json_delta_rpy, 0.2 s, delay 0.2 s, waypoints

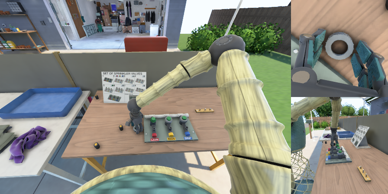R 534 61 24, 0 0 -100, 83 55 0, 65. Base. Head 0 41. Camera 135 -1 666, 76 -1 -65, -1 -100 0

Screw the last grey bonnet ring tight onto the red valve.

{"arm": {"position": {"x": 0.1, "y": -0.1, "z": -3.1}, "rotation": {"roll": 0.2, "pitch": 0.3, "yaw": -0.5}}, "base": {"forward": 0.1, "left": 0.0, "turn_left": 0.0}}
